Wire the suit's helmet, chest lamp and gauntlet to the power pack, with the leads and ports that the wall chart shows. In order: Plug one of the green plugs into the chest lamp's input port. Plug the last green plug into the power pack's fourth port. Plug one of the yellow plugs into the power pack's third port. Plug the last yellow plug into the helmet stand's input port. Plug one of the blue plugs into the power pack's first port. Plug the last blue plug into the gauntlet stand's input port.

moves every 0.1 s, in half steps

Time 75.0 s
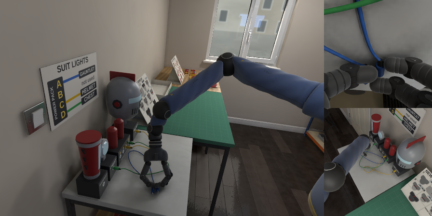C524 R509676419510584446600493507000t500488658i515517659m485499656e591550507

R504486498
R503476500t500518488i500482491m500491495
R502468501t500514491i500482491m500493496
R500466503t500511494i500485493m500495498
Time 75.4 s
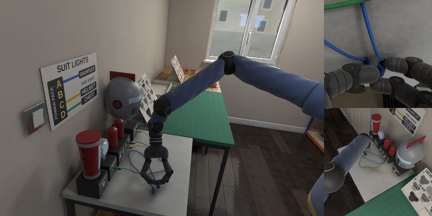C524 R509671420509584446600493507000t500490657i515518662m485499657e593548508

R502470504t500508495i500487494m500498499e506484502
R502480501t500508495i500488494m500498499e500488497
Rt500508495
hold
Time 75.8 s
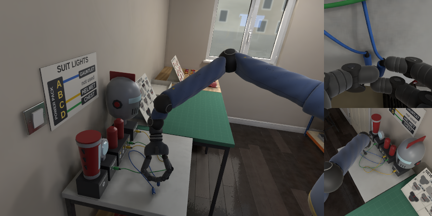C524 R509668420510584446600493507000t500490658i515518662m485500657e594545508

hold
R495490506500510500500
R486480514500524500500
R477470525500540500500
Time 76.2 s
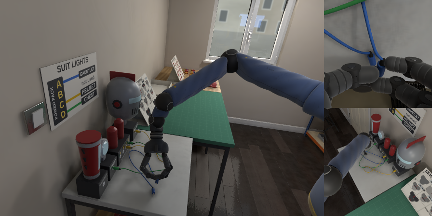C524 R507666422504584445600493496000t500490658i515518662m485500657e597546510

R469466532500552500500
R463466537500560500500
R460470540499562502500e556518532
R456474542499562502500t500510494i500486493m500495498
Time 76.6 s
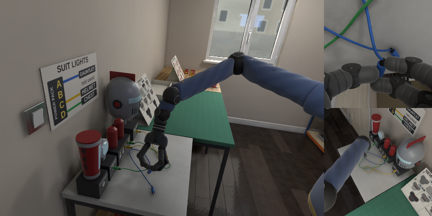C524 R498660431480583448589493455000t500490658i515518662m485500657e609550518

R458478543499562502500t500512492i500485492m500494497
R456482542500560500500t500514491i500483491m500493496
R454486545500560500500t500515489i500482490m500492495
R454488545502562501500t500517488i500480489m500490494e512508507
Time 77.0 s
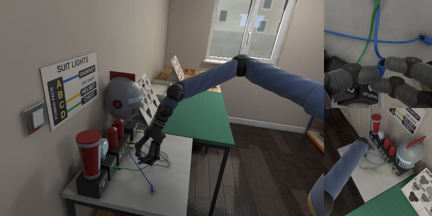C524 R488657441461583461561492421000t500490658i515518662m485499657e615553521

R457490545502562501500t500518487i500479488m500490493e503506503
R456486542500562503500e494504498
R456484542500562500500e485500493
R456482542500560500500e474494487
